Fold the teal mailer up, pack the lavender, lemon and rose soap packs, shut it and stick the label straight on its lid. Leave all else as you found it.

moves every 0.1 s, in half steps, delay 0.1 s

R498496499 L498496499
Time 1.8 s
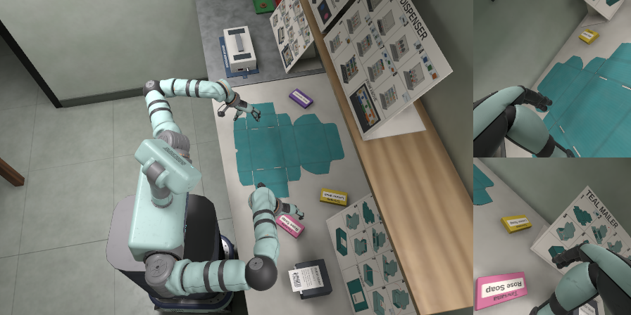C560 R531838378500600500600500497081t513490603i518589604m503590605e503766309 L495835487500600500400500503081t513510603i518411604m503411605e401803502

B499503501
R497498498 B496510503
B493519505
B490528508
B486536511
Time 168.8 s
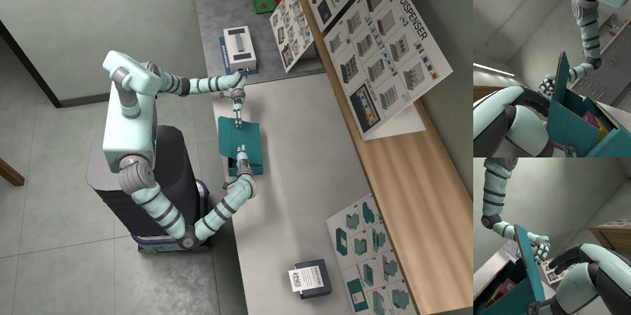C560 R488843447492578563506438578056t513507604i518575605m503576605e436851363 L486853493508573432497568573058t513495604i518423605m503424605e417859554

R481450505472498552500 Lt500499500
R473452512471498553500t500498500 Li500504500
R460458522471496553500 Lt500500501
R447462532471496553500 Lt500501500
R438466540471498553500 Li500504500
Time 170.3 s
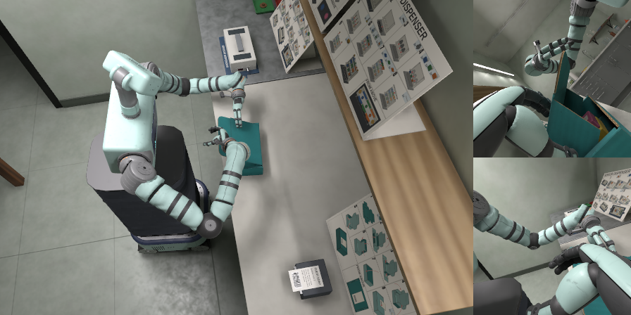C560 R456828461416551520529511595060t513503604i518576605m503576605e460821364 L486853493508573432497568573060t512497605i518424605m503424605e417859554

R506520499 L497494500i500504500
R506522499 L502480507
R506520499 L510464513503500500500
R504510501 L527468508515500504500
R506496499 L544480502529498505500i500498500
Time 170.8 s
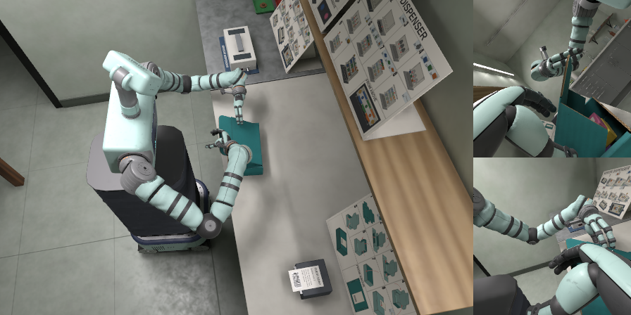C560 R458834461416551520528510595059t513503604i518576605m504575605e459824364 L488848495508575434497566575058t512497605i518428605m503424605e419857556

R506490499498500499500 L564494497543496506500i500497500e580442505
R506490499 L576504491553496506500i500497500
R507490498 L580508489559496506500
R506488499m499501500 L578510488559494506500
R503488500500502497500 L567512479552494505500
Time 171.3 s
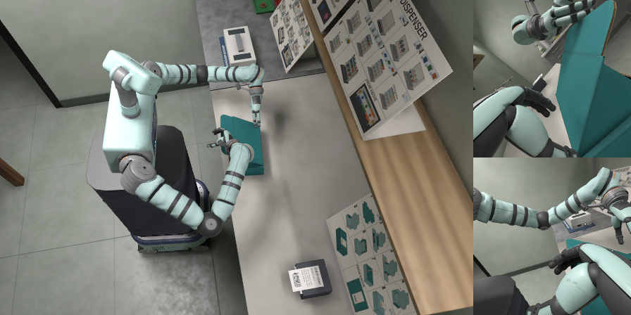C560 R460832461416551519528511595059t513503604i518576605m504575605e460822365 L508850495503597474491526596060t512497605i518425605m503424605e442840557

R503488500 L551516464542496505500
R504488498m499501500 L527526440524498501500
R504490498 L505534422510498497500
R504490501 L494540427
R502492501501500496500 L488542440
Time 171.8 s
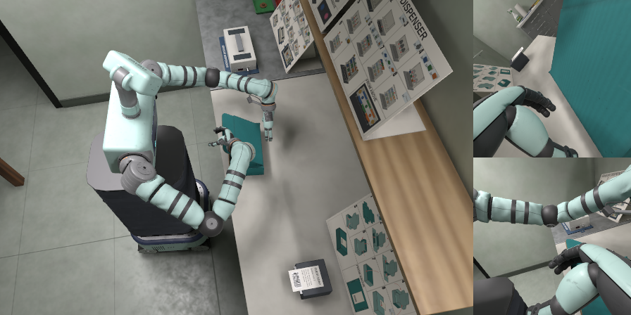C560 R461829461417552520529511595060t513503604i518576605m504576605e461821365 L517858481500600500488500599060t512497605i518425605m503424605e456830543

R487518500501500483500 L485536458
R476544499501500470500 L484528475
R476552499501500463500 L483518486
R482548501502500461500 L484508495
R490544500502500461500 L488504499i500499500
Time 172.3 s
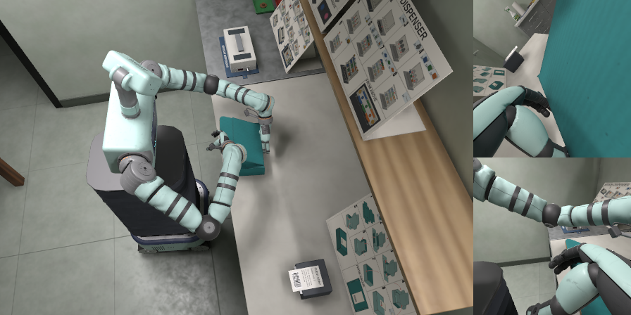C560 R458839461432570520530502595059t513503604i518576605m504575605e458824363 L514866473501600500488500599060t511497604i517425605m503424605e455836537

R498542499501502460500 Lt503500500
R506538499499502459500 Lt505499500
R513536500499504459500m495504499e484524498
R520534500498506463500m493504499e484526500 Lt507500501
R526530503496510469500m492505499 Lt508500501
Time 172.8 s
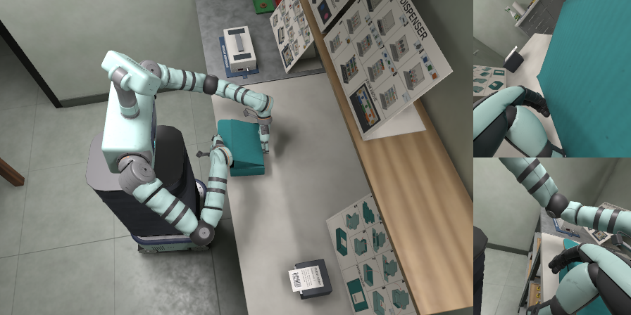C560 R458850461464591522527487595058t513503604i518575605m508573605e453830360 L513866473500600500488500599059t507496604i515424605m503424605e454836537

R526530503497514472500m492504500 Lt510500501
R520530503497514468500m494503500 Lt510500501i504499500
R520524503497514468500 Lt510499501i504500500
R520518503499514469500
R520516503499512472500m498501500 Lt507499500
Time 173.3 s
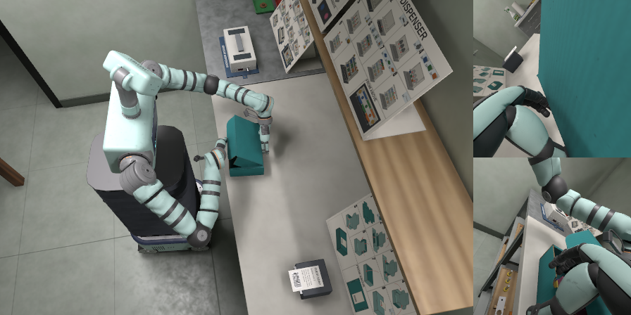C560 R466858462496597523532480593061t513503604i518576605m501577605e448837360 L513867473500600500488500599061t513498605i519424605m503424605e455836537

R520514503500510477500m498500500
R522510502500506480500m499500500
R520504500501504483500m499499500 Lt504499500
R512500501500502490500m500499500 Li500501500
Rm503499501 Lt501499500i499500500
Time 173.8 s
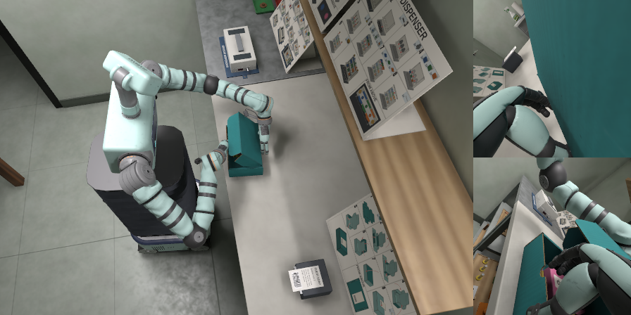C560 R472861462516596523533472590061t513503604i518576605m499577605e444843361 L513867473500600500488500599061t517497605i520424605m503424605e454837537

Rm504499500 Li498500500
Rm503499500 Lt499499500
Lt498499500
R496496499
R477488497498496509500 Lt497500500
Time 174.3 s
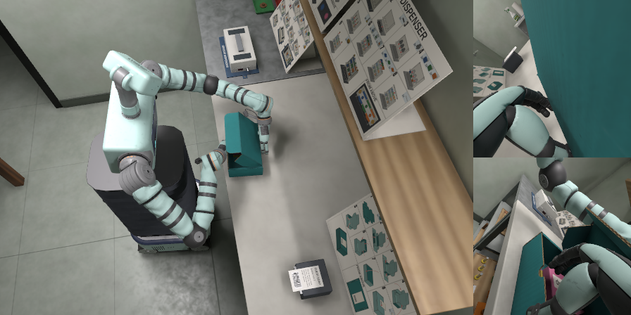C560 R472861463517596523533472590060t513503604i518576605m503576605e444843362 L513867473500600500488500599060t516497605i518424605m503424605e454837537

R457478497498492519500
R457466497498488522500
R467452497500484523500
R474436497500484516500e532452495 Lt499500500
R482422496501488506500
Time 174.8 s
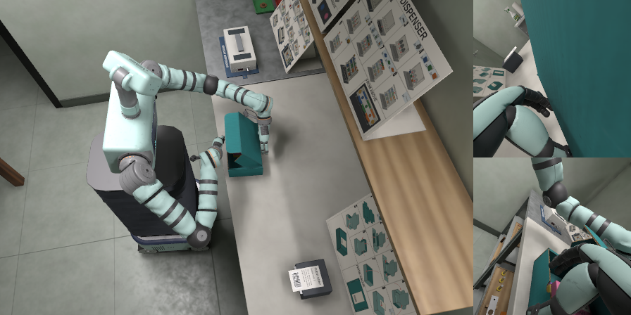C560 R463853461499597523528478594060t513503604i518576605m503576605e449836360 L513867473500600500488500599060t513497605i518424605m503424605e454837537

R500402500501496493500
R515396504501506483500
R509432505501506486500
R502476501
hold
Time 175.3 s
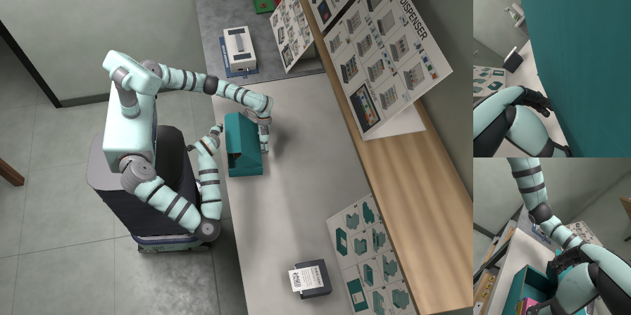C560 R464832462507597523525476594060t513503604i518576605m503576605e458820360 L513867473500600500488500599060t513497605i518424605m503424605e454837537

hold
hold
hold
R498498503
L496496502
Le501504493
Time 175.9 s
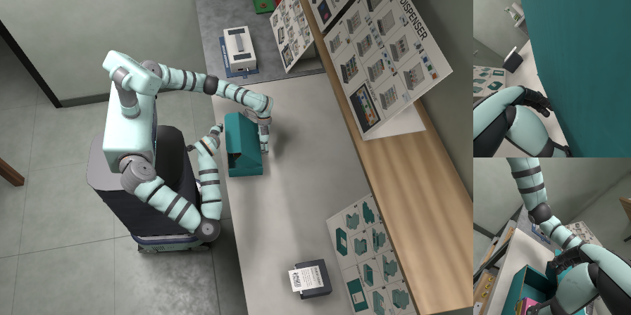C560 R464832462506597524525476594060t513503604i518576605m503576605e458820360 L513867473500600500488500599060t513497605i518424605m503424605e454837537

R497498500
hold
hold
R543480513475520509500
R589464526452540519500
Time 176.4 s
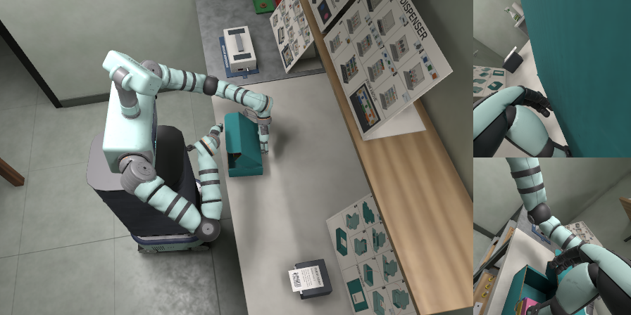C560 R464832462506597524525476594060t513503604i518576605m503576605e458820361 L513867473500600500488500599060t513497605i518424605m503424605e454837537

R596472537449548523500
R580492540455550525500e546410607
R543508536464548523500 L497496500
R508516529476544517500
R491518518488534509500
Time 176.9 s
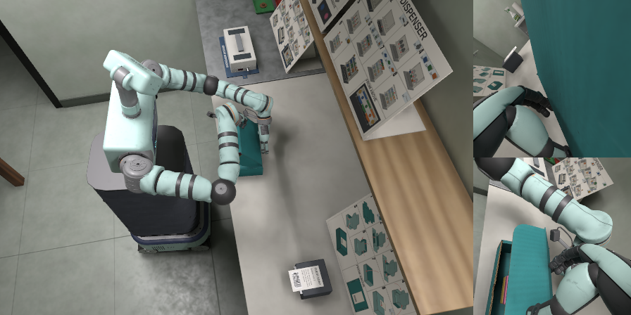C560 R484829469484597483562523575060t513503604i518576605m503576605e474792386 L513867473500600500488500599060t513497605i518424605m503424605e454837537

R485520509495522503500
R485518503497512500500
R488516499
R491514498
R490516500501502498500
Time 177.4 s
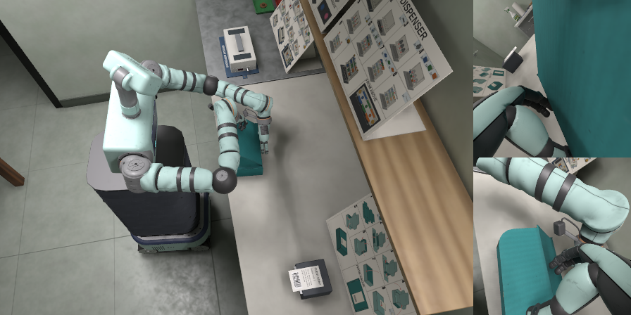C560 R482835472476595480574531560060t513503604i518576605m503576605e475789392 L513867473500600500488500599060t513497605i518424605m503424605e454837537

R489522504510518487500
R487528507518532474500i500499500
R489526504521524470500e499530492
R494520501518508471500e497540485
R497520498514502475500
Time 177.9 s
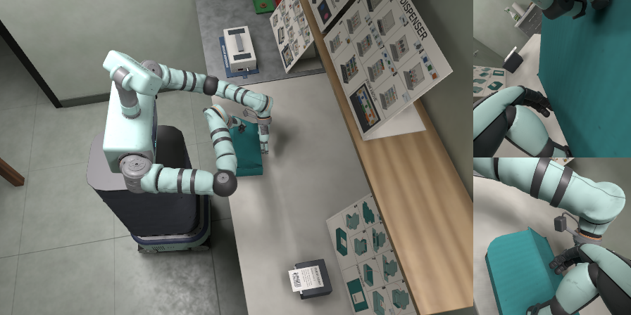C560 R480841474490599494586512549060t513503604i518575605m503576605e474794391 L513867473500600500488500599060t513497605i518424605m503424605e454837537

R500518497512500479500
R501518498510498480500
R503518500508500483500
R506518499507500488500t500503500
R508516499506500489500
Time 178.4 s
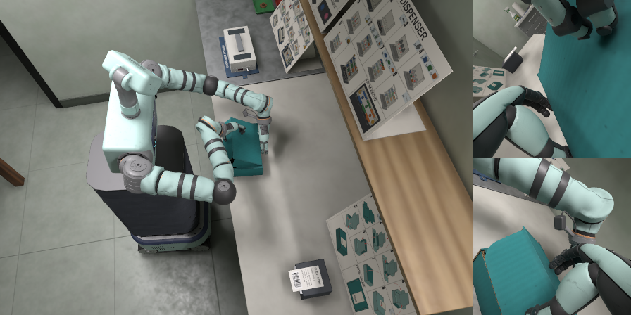C560 R481847474510599505587489548062t513501604i518575605m503576605e473803387 L513867473500600500488500599060t513497605i518424605m503424605e454837537

R507516498505500491500t500505501
R504516498505500491500t499505501
R501514498504500488500
R497516498505500487500t498507501
R492516497507500485500
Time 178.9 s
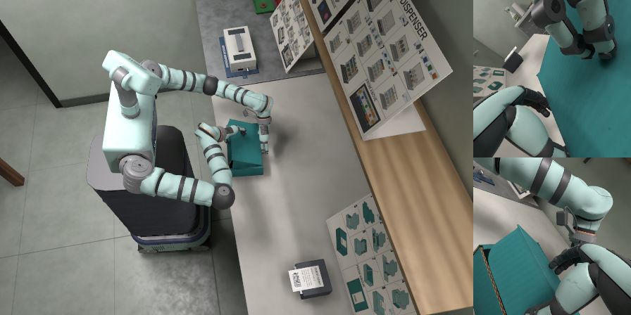C560 R482851474518598511586479547063t514500604i518575605m503576605e472809385 L513867473500600500488500599060t512497605i518424605m503424605e454837537

R490516497508500483500t498507500 Lt501501500
R488518496508498483500t498507500
R490518497507498485500i500499500
R493514499
R496510499500500497500i501494501m501496500
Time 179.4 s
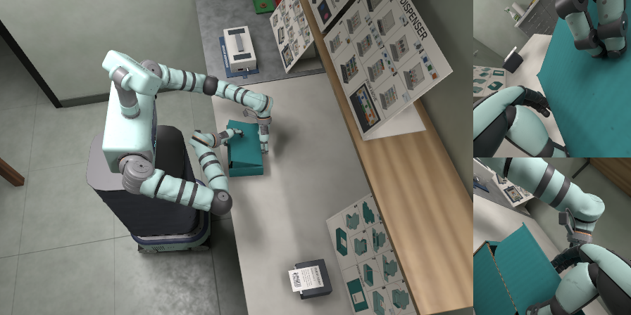C560 R480855473532593519581463545063t513504605i517580605m503579605e469818383 L513867473500600500488500599060t512497605i518424605m503424605e454837537

Rt498504500i501492501
Ri501490501m501494500
Rt498503500i501489501m501493500
Ri501488501m501492500
Ri501487501m501491500
Rt497503500i501487501
R499508502496500505500t497503500i501486501m501490500 Lt501500500
R502508504488502519500i501485501m501490500e510480513
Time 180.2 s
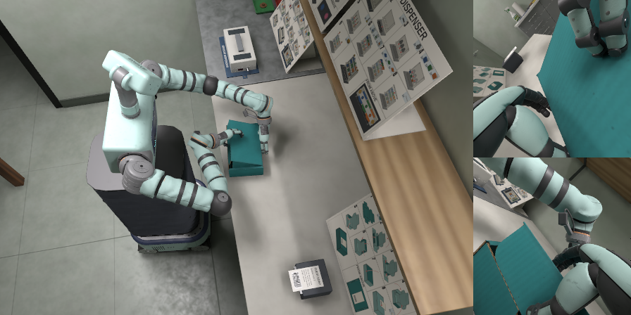C560 R480855473534592519581461544063t513504604i517580604m503579605e469819383 L513867473500600500488500599061t513497605i518424605m503424605e454837537

R502508507480504535500i501485501m501489500e517466524
R501512508478506541500i501485501e516466528
R498518506477508543500t499503501i501485501m501489501
R495526506478508544500i501485501 L506494502
R493534505478506544500i501484501m501489501 L512492501t501499500
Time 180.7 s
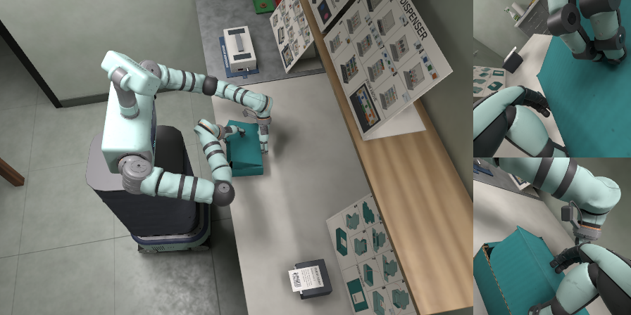C560 R480852474509599505591490541060t511505605i517578605m503577604e472810389 L512867473500600500488500599061t512497605i517425605m503424605e454837537

R493542502479502542500t501498500 L514488501
R502502501502500497500t502498499m501488501 L500502503
R500504500505498487500t502498499i502483501
Ri500492501m500498501 Lt499500500
Ri500498500m500507500
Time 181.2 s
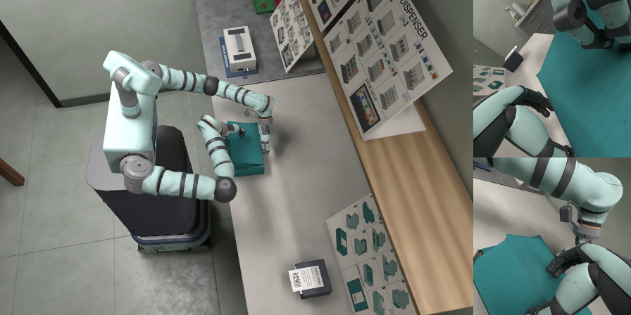C560 R481852475505600503592494539054t513500604i519565606m504567606e473807391 L514867473500600500488500599060t513497605i518424605m503424605e454837536

Ri500502500m499508499 L493494499
Rt499504500i500503499m499506499
Rt499504501i500504500
R500500500t499504501i499505500m500502500
Rt499504500i499506499
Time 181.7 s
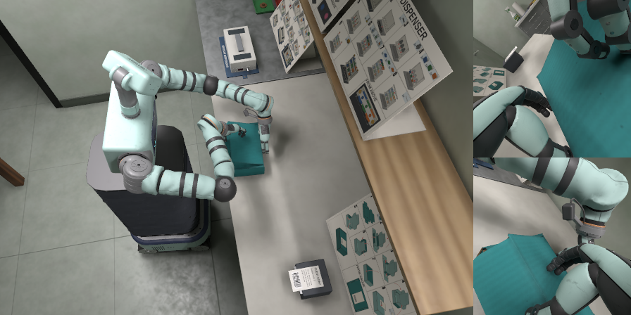C560 R481852475503600502592497539058t513501604i519569606m503575605e474806392 L513867473500600500488500599060t512497605i518424605m503424605e454837537

Rt499505500i499505499
R495492496496494505500 L496498499500498500500
R493482492494486511500i500502500 L494500501500496500500
R493474492494482511500t498504500 L493500502500494500500
R493474492494484508500 L492498504500494500500
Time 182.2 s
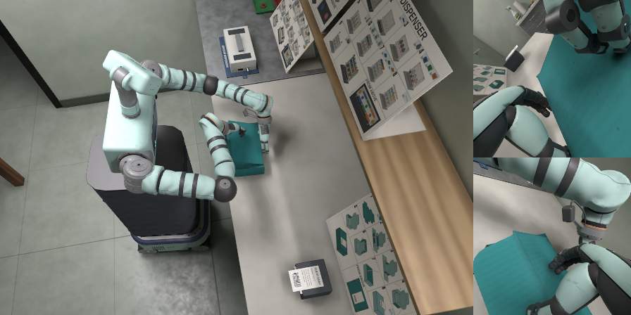C560 R480849474497600499589503545058t513505604i518575605m503576605e474804391 L513867474500600500486500599060t512497605i518424605m503424605e454837537

R497474495498490503500t499501500 L493498502
R498472499501496498500
R500478500t500498500 Li500501500
R498490499501500498500t501497500 Lt501501500
hold
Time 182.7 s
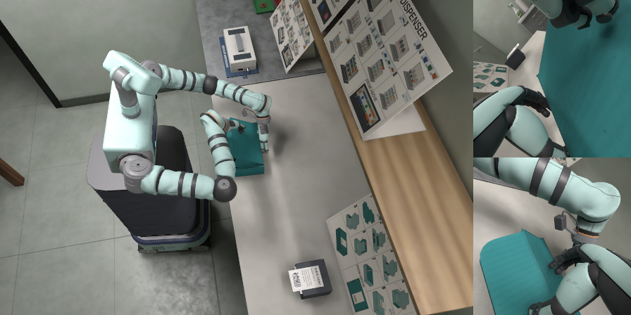C560 R480843473496600497586505551057t512506604i518576605m503576605e474800389 L512867474500600500484500599060t512497605i518424605m503424605e453838538

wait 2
Rt500499500
hold
R498498499 L497498498
Lt501500500
hold
Li501500500
hold
R496496499499500502500
R488494499496498505500
R484494498
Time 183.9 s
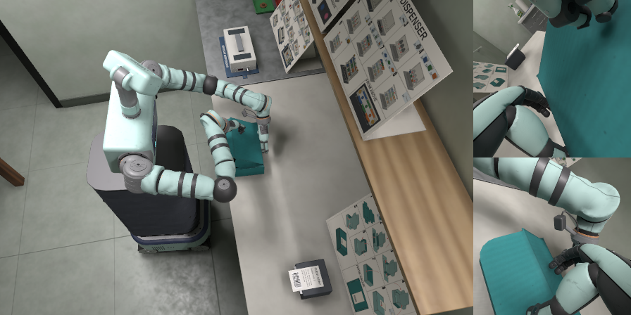C560 R480843473496600497586505551060t513503604i518576605m503576605e474799389 L512867474500600500484500599060t512497604i518425605m503424605e453838538

R481496498506500489500
R484498498514500478500
R492504497514500478500 L496496499
R502512497512500481500
R511514499510500485500 Lt501499500i500499500
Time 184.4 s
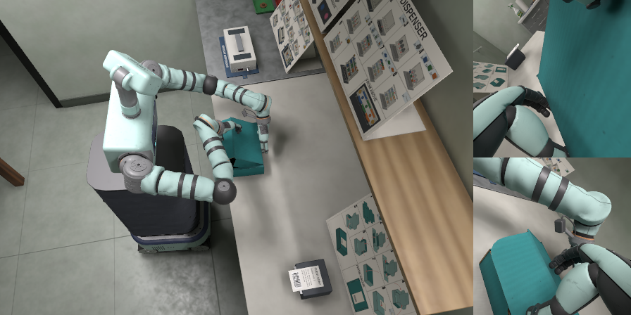C560 R477844473507600504586492551060t513503604i518576605m503576605e473802387 L512867474500600500484500599060t513497604i518425605m503424605e453838538

R513512500506500489500
R513512500502500494500
R514514501t499502500
R514512501499500502500t498503500
R513510500498500503500t498504500 Lt501500500
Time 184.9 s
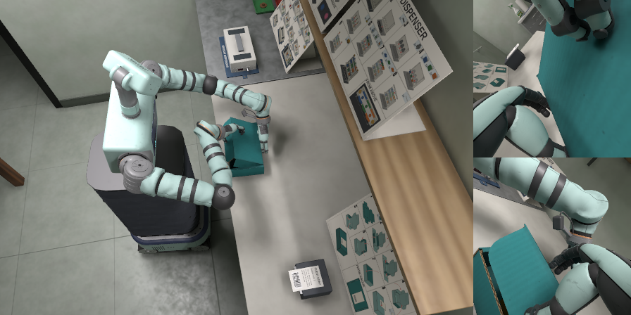C560 R481848473515599509585483551063t514500604i518576605m503576605e472808385 L512867474500600500484500599060t513497604i518424605m503424605e453838538

R510510500498500503500t498505501
R507510501t498506501
R503506500t497506501
Rt497507500 Li501500501
Rt497508500i500499500 Lt501501500
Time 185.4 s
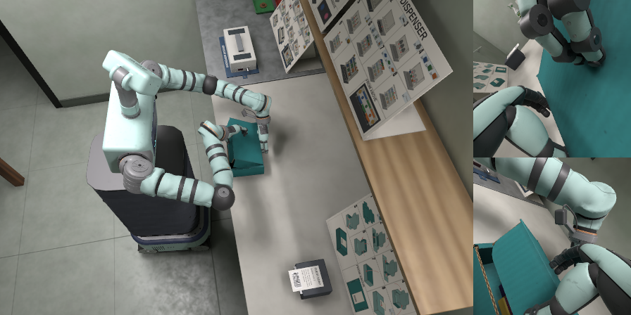C560 R483850473513599507585485551063t514500604i518576605m503576605e472809385 L512867474500600500484500599060t513497604i517424605m503424605e453838538

Li501501500
Rt497508500i500498500
R500500500
Rt496508500i500498501
R500500500499500502500
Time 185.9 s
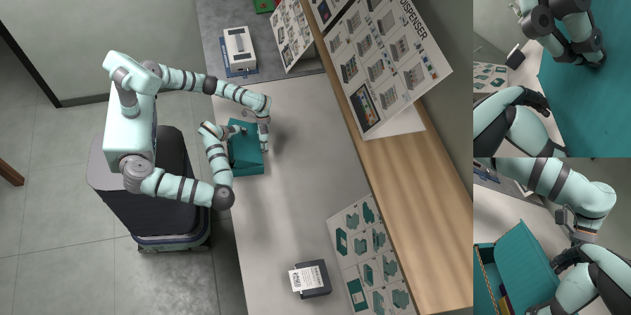C560 R483850473513599507585485551062t513502604i518576605m503576605e472809385 L512867474500600500484500599060t513497604i518425605m503424605e453838538

hold
R498502499500498500500t497508500i500497500
R498508499501498496500
R497514498503500492500t497508500
R495516496505500491500 Lt502500500
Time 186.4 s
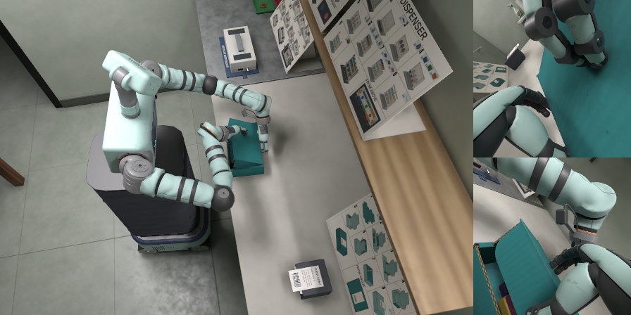C560 R483851473515598509584482551061t513502604i518576605m503576605e472810384 L512867474500600500484500599060t513497604i518425605m503424605e453838538

R497516498505500491500t497508500
R495516496505500491500
R492516497505500491500i500497501
R490514497503500492500
R490514497502498497500
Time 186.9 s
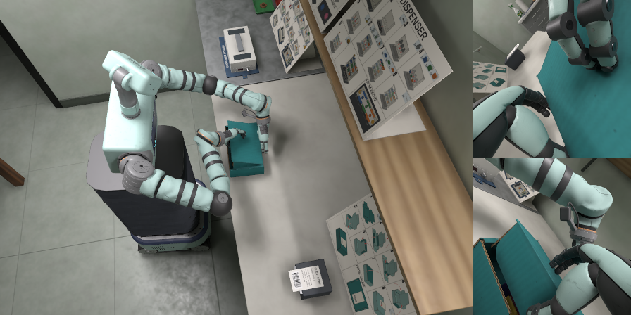C560 R482855473525596514582472549060t512504604i518577605m503576605e469817382 L512867474500600500484500599060t513497604i518425605m503424605e453838538

R488512499m500499500
R490508500498500503500i500494500
R493506499m501497500
R496502499t497506501i500492501
Rt498506501i500492501m501495501 Lt501500501
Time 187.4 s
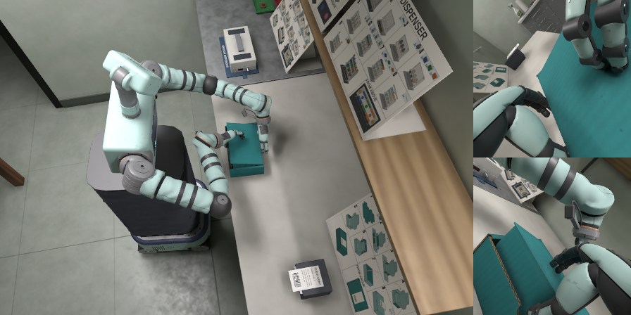C560 R480857473525596515582471549062t512504604i518578605m503579605e468820382 L512867474500600500484500599060t513497604i518425605m503424605e453838538

hold
Rt498506500i500491500m500495500
R494498501494500511500m500494500
R492496504487502523500t498505500 Lt500499500
R493494505482506529500i500492501m501494500
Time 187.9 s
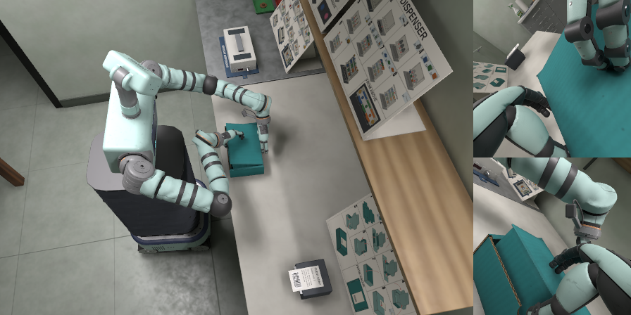C560 R480857473520597512584477549060t512503605i518576605m503577605e469819383 L512867474500600500484500599061t513498605i518425605m503424605e453838538

R495494506481508531500
R496496505483508532500t500504499 L503496500
R498500503483508532500t500502499m500499500 L507492501
R498504503485504529500t501500499i500498500m500503500 L510488500i499500500
R499506502487502526500t501496500 L510486500
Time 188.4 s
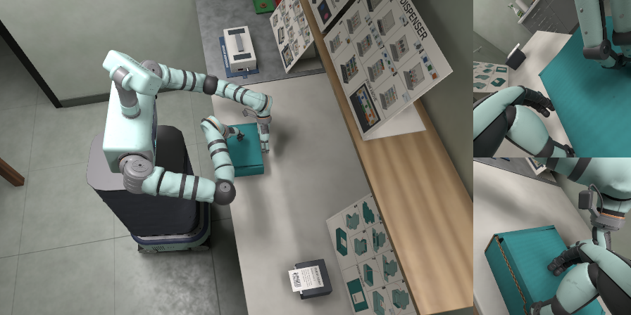C560 R478857474491599495589510544050t511508604i518571606m504572605e472811391 L513866474500600500484500599060t513497605i518425605m503424605e453837538

R499506502491500518500t502495500i500500499 L507480501
R499506502495500509500t501496500i500501499 L504472501
R498504499i501503499m500502500 L502468501
Ri500504500 L500466500
Ri500504500m499502500 L501464498
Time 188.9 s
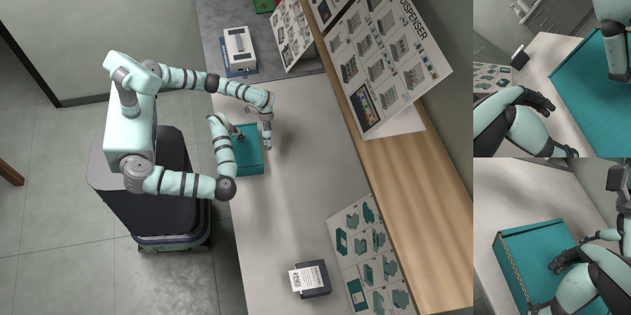C560 R478859474480597490588523543057t512504604i518572605m504575605e473809394 L515860474500600500484500599060t513497605i517425605m503424605e456834538

L503464500
L500476500
Ri500503500
Rm500502501 L498496499
hold
Ri500504500
hold
R498494499t500506500i500496500m500496500 L500492500t500499499i500504500m500504500
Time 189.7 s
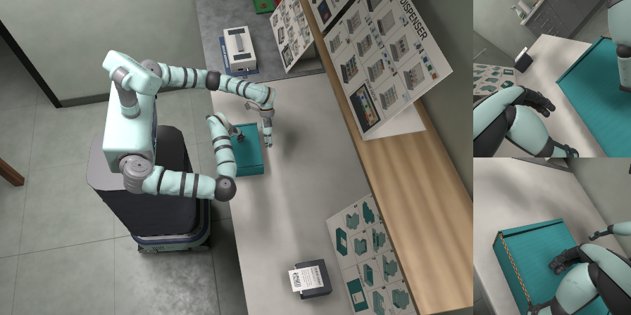C560 R478859474480597490588522543059t512503604i518575605m503575605e473809393 L516854474500600500484500599060t513497605i517425605m503424605e458830538

R498482499t500511500i500489500m500490500 L503480502t500493499i500510500m500510500
R500466500t500513500i500488500m500488500 L507468508499504502500t499491500i500512500m500512500
R500450500t500512500i500488500m500488500 L509458515496512502500t499488500i500511500m500512500
R497452500t500502500i500498500m500499500 L506460515493516502500t500489500i500511500m500512500
R497472500t501513498i500491499m500496499 L502476507t500490500i500506500m500506500
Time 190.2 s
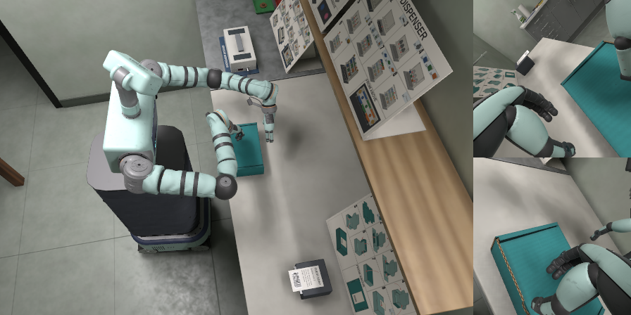C560 R478852474480597490588523543035t512516604i518564605m503564606e474804394 L518848476499600498488502599040t513488605i517436605m503436606e460826538

Rt500501500i500496500m500496500 L499492502500502500500t500495500
Rt500503500 L498496499t500493499i500506499m500504499
Rt500506499i500495499m500497499 Lt500500499i500502500m500502500
Rt500499500i500499500m500499500 Lt500497499i500502499m500502499 B499499497
Rt501510498i500493498m500496499 Lt501488497i500507498m500504499 B497494484
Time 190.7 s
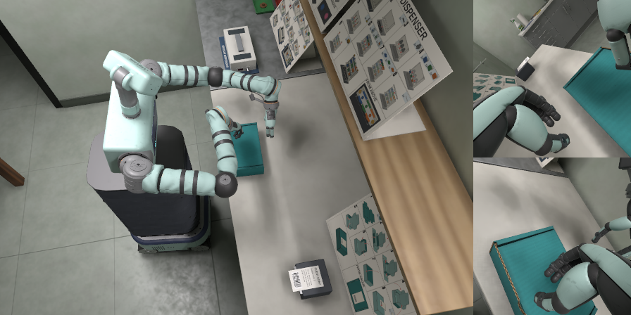C560 R478849474480597490588523543023t513522604i518557605m503558605e474802394 L519846477499600497492503600020t513478604i517445605m503445605e461824538

Rt500497501i500502501m500500501 Lt500499501i500499500m500499500 B493487467
Lt500496500i500503500m500501500 B490481454
Lt500505502i500496502m500498501 B489480449
Ri500502500 Lt500503501i500497501 B490482454
L498498506 B493487469
